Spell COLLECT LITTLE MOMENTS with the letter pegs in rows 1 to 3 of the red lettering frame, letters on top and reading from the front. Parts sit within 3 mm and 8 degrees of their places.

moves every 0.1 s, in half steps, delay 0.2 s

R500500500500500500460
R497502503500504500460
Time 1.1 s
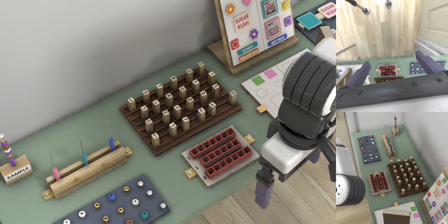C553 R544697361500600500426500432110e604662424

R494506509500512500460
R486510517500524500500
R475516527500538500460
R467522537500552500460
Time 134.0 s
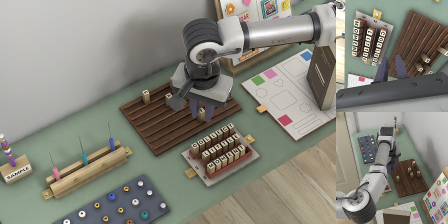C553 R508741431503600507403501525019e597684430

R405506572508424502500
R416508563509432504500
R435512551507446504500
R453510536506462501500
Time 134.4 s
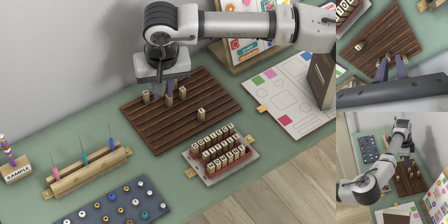C553 R489742445497599511404501472019e580688427

R473508520504478501500
R488504507
hold
hold
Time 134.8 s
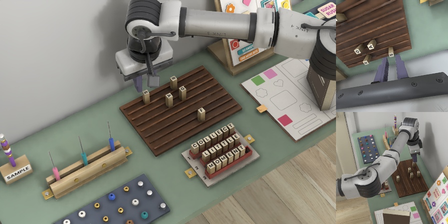C553 R482744450495599513411501454019e574689425

R500508502
R500518502
R500530500
R500534500
R500530500
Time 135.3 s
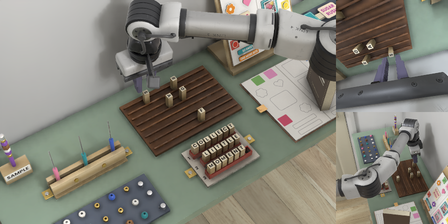C553 R482746450495599513411501454019e574691425

R502520500500500500488
R502510500
hold
hold
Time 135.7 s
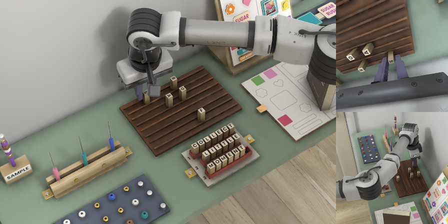C553 R482752450495599513411501454019e574693426

hold
R500490500
R500478498
R512464493500508500500
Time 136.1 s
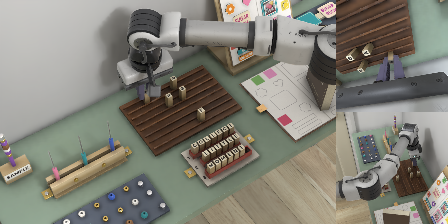C553 R482751450495599513411501454011e574693426

R526456484500520500500
R548452470500536500500
R568456456498552500500
R589468445498566500500
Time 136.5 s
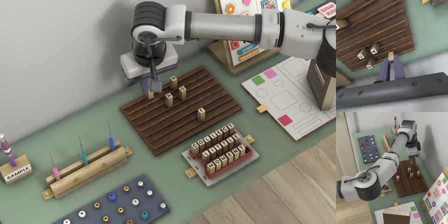C553 R487743447496599514406501467011e579688427

R603484436498576500500
R611494429500582500500
R614498426499584498500e585484507
R614502426499584498500
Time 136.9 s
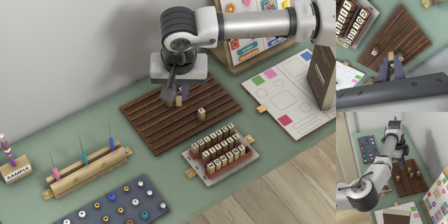C553 R507738434502599515402500518011e596681430

R609506429498582500500
R597508436498572500500
R581512445498562500500
R559514458499546498500
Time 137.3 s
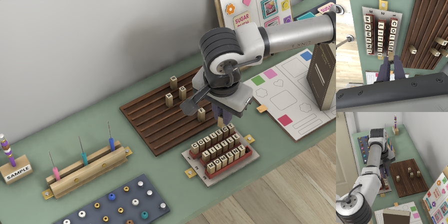C553 R529739420509599511426499568011e613678430

R539512472499530498500
R520506486498516500500
hold
R500500500500500500500
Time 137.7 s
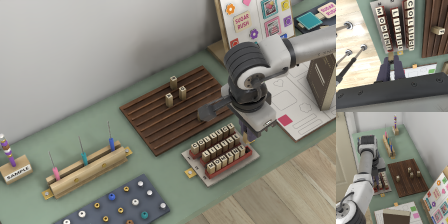C553 R538741414512599508445500584011e620677429

hold
R500502500
R500508500
R500516500
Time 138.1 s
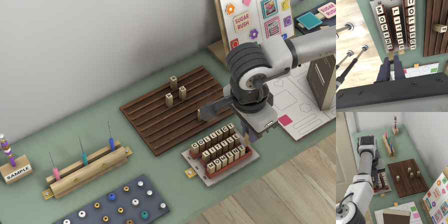C553 R538741414512599508445500584011e620677429

R500526500
R498530500
R498528500
R500524500
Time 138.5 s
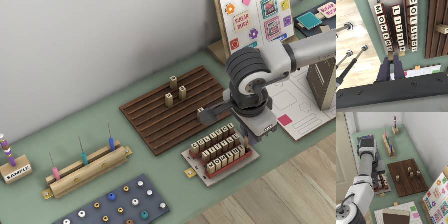C553 R538746414512599508445500584011e619679429

R502520500
R500516500
R500514500
R500512500
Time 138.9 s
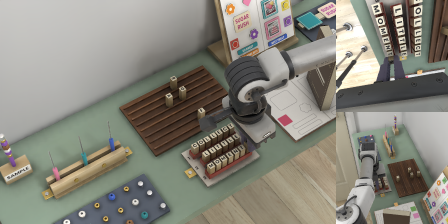C553 R538750414512599508445500584011e619681430

hold
R500502500
R500502500500500498500
hold
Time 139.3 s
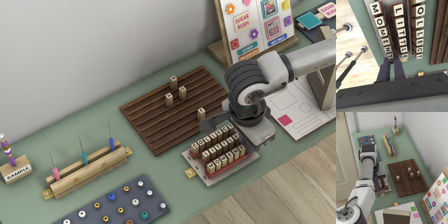C553 R538752414512599508445500584011e619682430

hold
R500502500500500500510
R500502500500500500508
hold
hold
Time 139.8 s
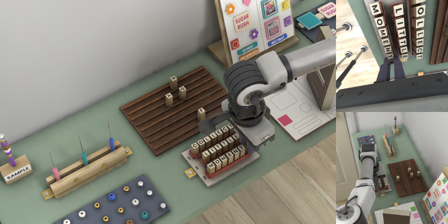C553 R538752414513599508445500584011e618682430

R500498500
R500490500
R500480500
R500466500
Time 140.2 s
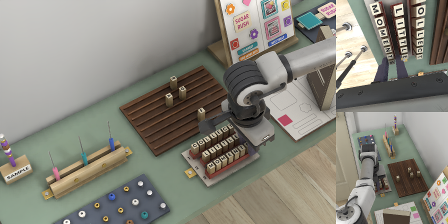C553 R538751414513599508445501584019e618682430

R498454500
R487442495497500503500
R474434490497500505540
R461430483494500509540
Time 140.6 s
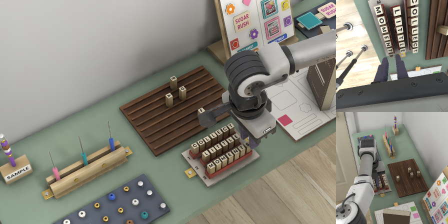C553 R537742413512599507445500584019e618678429

R452432479493500511540
R448438478493500511540
R449446480493500511540
R459460482494500509540
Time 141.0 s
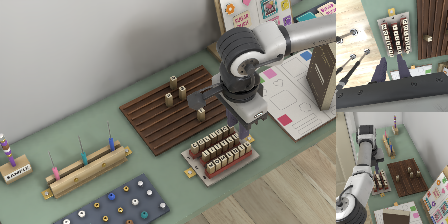C553 R528728409505600503445500584040e613673428

R472474487496500507540
R485488494499500504540
R496496499500500502538
hold
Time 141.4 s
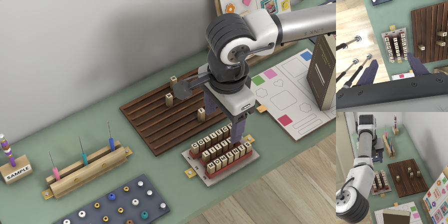C553 R522722407500600500445500584086e609672428

hold
hold
hold
hold
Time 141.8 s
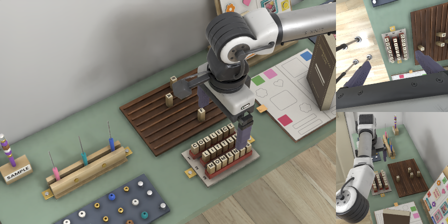C553 R522722407500600500445500584109e610672428

hold
hold
hold
hold
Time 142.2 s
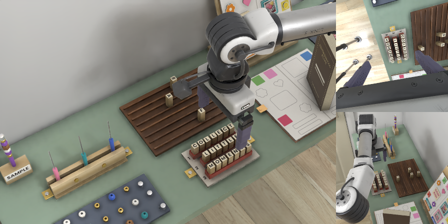C553 R522722407500600500445500584109e610672428

hold
hold
hold
hold
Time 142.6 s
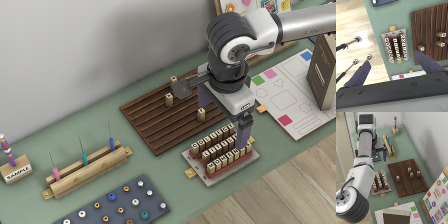C553 R522722407500600500445500584109e610672428

done
